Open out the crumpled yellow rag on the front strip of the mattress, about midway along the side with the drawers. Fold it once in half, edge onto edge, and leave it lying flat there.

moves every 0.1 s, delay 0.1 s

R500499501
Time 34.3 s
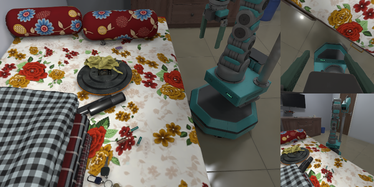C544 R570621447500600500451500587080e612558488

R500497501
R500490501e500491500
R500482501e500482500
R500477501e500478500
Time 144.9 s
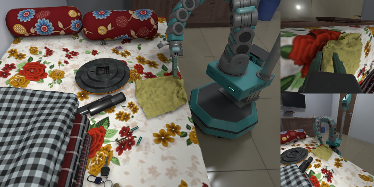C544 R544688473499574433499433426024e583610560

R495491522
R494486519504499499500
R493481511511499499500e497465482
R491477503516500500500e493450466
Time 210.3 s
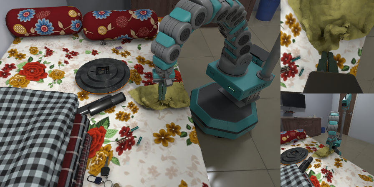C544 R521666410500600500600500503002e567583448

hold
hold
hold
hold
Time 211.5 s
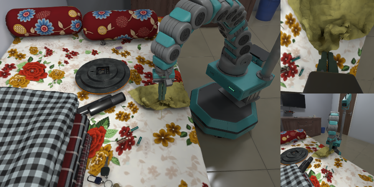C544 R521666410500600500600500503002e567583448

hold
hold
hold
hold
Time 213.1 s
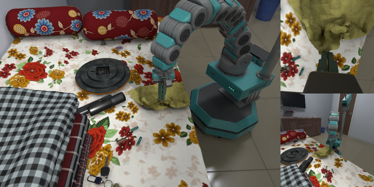C544 R521666408500600501600500503002e566584448

R493511475499500500500
R492515472
R492516472
R493518475
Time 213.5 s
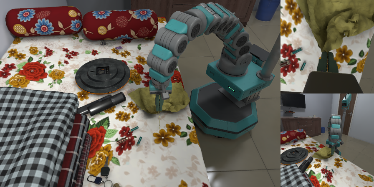C544 R518672397501600500600499503002e559593442

R494519478
R494519479499500501500e490523483
R494522480e494521481
R493521481e494522481
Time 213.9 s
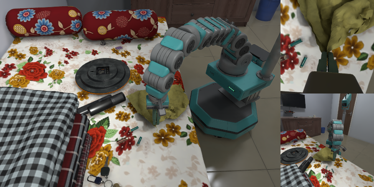C544 R515681387501600500600499503002e553604435

R494521483e492526483
R495517487e495521487
R497511492
R499505497
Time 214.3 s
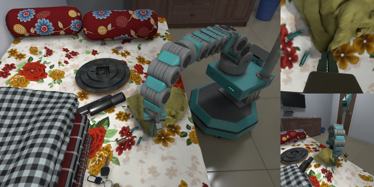C544 R512689380500600500600500503002e550614428

hold
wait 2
R500499501500500500522
hold
hold
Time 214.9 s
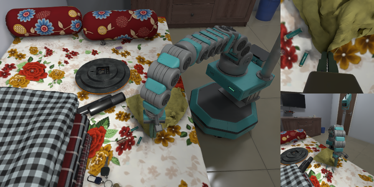C544 R512690380500600500600500503002e550615427

hold
hold
hold
hold
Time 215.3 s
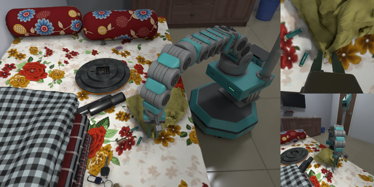C544 R512690380500600500600500503024e550615427

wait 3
R500493501e501498497
R501485501500500500503e504493495
R504479505500497500500
R507478509500493500510
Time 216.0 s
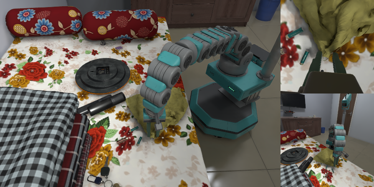C544 R512687380500600500600500503024e551613426

R510484514500488500500
R513491517500484500517
R515496520500482500500
R515495519500482500507
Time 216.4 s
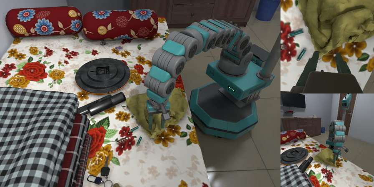C544 R516681385500600500598500520042e556603431

R516496520500482500500
R515497520500483500506
R515498520501484499500
R512496516500485500500
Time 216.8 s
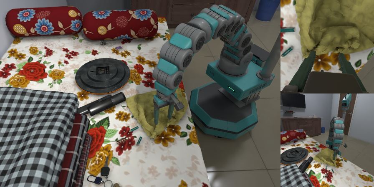C544 R523680393500600500589500545054e564593436

R509498512500489500500
R506497508500494500500
hold
R501499501500499500500
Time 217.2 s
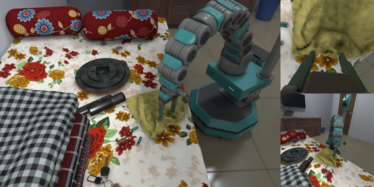C544 R527679399500600499580501560054e569588439

hold
hold
R501500500500502500500
R502502498500505500491
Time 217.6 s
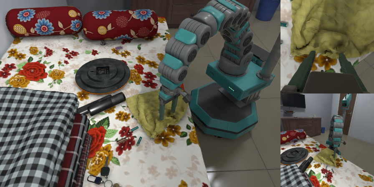C544 R527679399500600500580501561054e569588439

R503506495500509500500
R505508494500512500484
R505509494500514500500
R505510494500513500492
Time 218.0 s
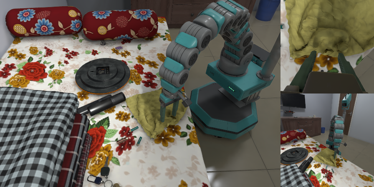C544 R529682397500600500587500550046e569590438

R503513495500509500500
R502515497500504500500
R502515500
R501512501
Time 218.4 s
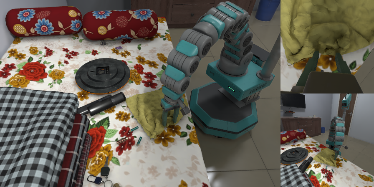C544 R530688394500600500593500538038e569594435

R500506501
hold
hold
hold
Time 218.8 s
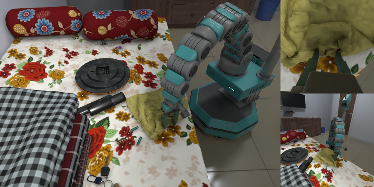C544 R530692394500600500593500538038e569595434

R500500500
R500501500
R500502501
R500503501
R500503501500500500507
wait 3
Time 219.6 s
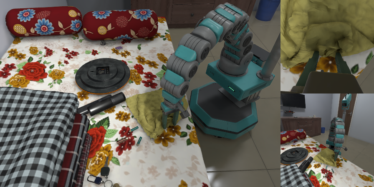C544 R530692394501600501593499538039e568596434

R501502501
R501500501
R501500501499500500507
R500501501
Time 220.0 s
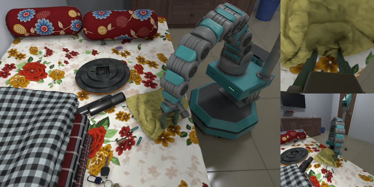C544 R530692394501600501593499538049e568596434

R500502501
R501502500500500501500
R501503500500500501508
R500503501
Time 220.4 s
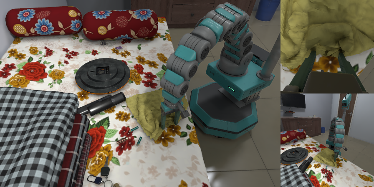C544 R530692394501600500593499538056e568596434

hold
hold
R500503501500500500507
hold
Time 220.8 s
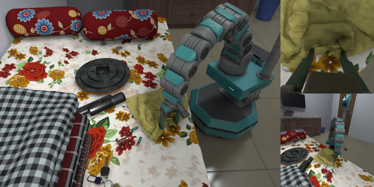C544 R530692394501600500593499538063e568596434

hold
R501503501
R501503501500500501507
hold
hold
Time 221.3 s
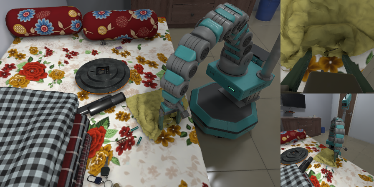C544 R530692394500600501593499537072e568596434

hold
R500503501499500500508
hold
hold
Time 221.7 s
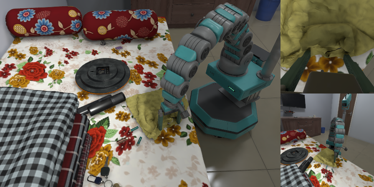C544 R530692394501600501593499538079e568596434

hold
R501503501
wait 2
R500496501
R501491501500500501492
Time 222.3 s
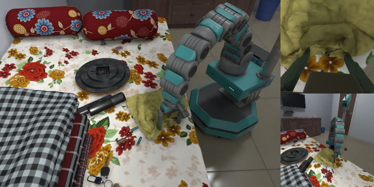C544 R530692394501600500593499537080e568596434

R505482504500500501490
R510475509500500500490
R516476515499500500500
R521484519500499500481
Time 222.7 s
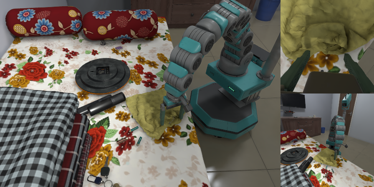C544 R533684397500600500593500537074e572591436

R517490516
R510493509
R505498504
hold
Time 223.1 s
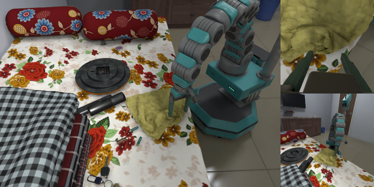C544 R539680402500600500592500538060e579584441

R500499501
hold
hold
hold
R502504497500501500481
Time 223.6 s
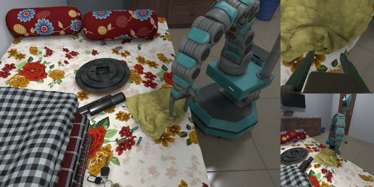C544 R540680402500600500592500538060e579584441

R505510493499501500460
R507517491
R507521492
R504520495
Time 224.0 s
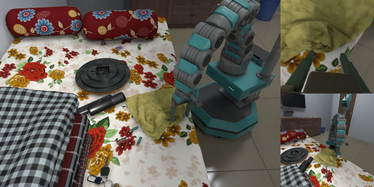C544 R542686399500600500593500538056e580586438

R501515498
R500507500
hold
R501499501
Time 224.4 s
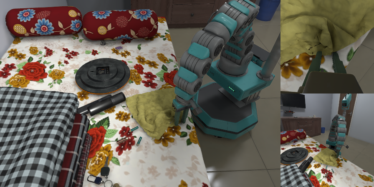C544 R542692398500600500593500538021e579590436

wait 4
R500500501
hold
R500501501500500500492
hold
hold
hold
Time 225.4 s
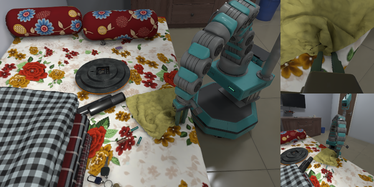C544 R542692398500600499593501538020e579590436

R501501501
R501501501500500500504
hold
hold
